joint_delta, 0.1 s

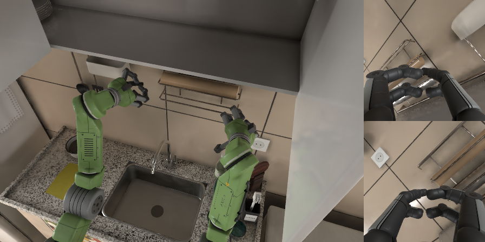R joints 4 57 34 68 155 106 96, 775 -205 1544, 94 9 -33, 15 75 65, 0, tips 0 0 147, 18 11 109, -18 11 109, -18 -11 109. L joints 0 67 31 59 155 106 12, 786 163 1590, 93 -14 -34, 33 71 62, 0, tips 0 0 147, 18 -11 108, -18 -11 108, -18 11 108. Torso joints 827. Camera 136 -211 2155, 66 22 -72, 32 -95 0

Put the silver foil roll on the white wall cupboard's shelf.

R475543487471479423397500t500500499i500500500m500500501r500500501 L479514473517489422704500t500500500i500500500m500500500r500500500
